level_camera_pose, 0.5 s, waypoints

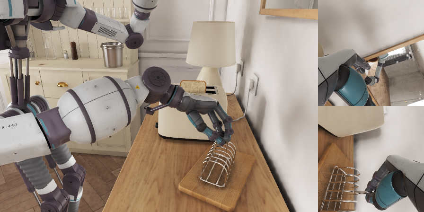R 182 348 596, 52 68 -52, 79 -14 60, 0, tips 22 50 152, 30 61 154, 6 61 153. L 145 -204 1082, 26 -2 -96, -93 -28 -25, 119, tips 21 14 152, 30 -130 154, 6 -130 154. Camera 484, 0 38 92, 100 0 0
R545587399552568448579486560000t500500500i500500500m500500500 L536449520526498404407472475119t500500500i500500500m500500500

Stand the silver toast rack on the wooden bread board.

R545588399552568448579486560000t500502500i500499500
